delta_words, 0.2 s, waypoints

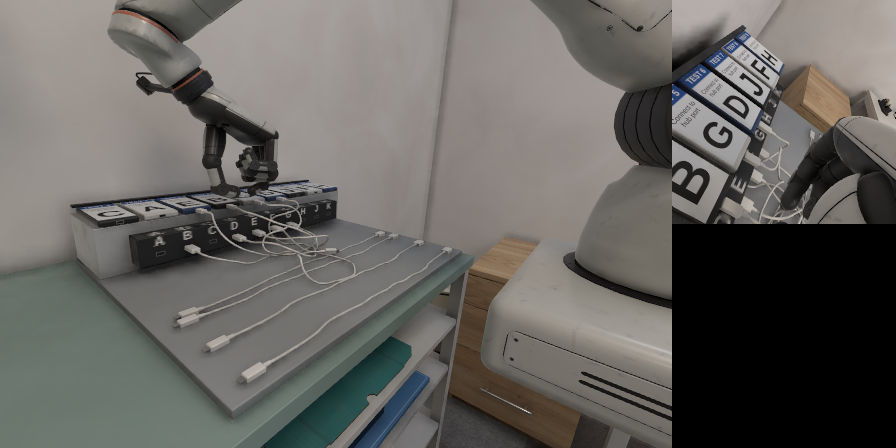R -168 126 608, 8 100 -5, 72 -2 69, 4, tips 24 49 155, 25 85 157, 9 62 105, -14 57 94, -30 55 84. Base. Camera 254, 1 27 96, 100 -5 0

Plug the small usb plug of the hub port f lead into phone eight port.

R right 26 near 26 tipaway 1 ccw 5 close 1t500500500i500501499m500501500r500500500l500500500 B500500500
